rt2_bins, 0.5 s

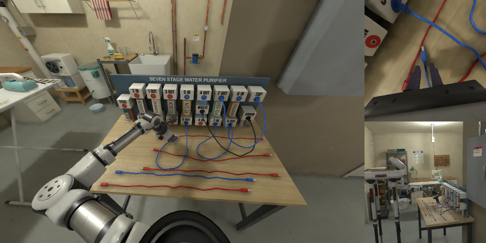R 744 94 32, 30 -30 -91, -71 -70 0, 23. Base. Camera 254 4 588, 76 3 -65, 5 -100 0

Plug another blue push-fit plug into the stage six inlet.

0 136 120 120 128 128 125 201 128 128 128
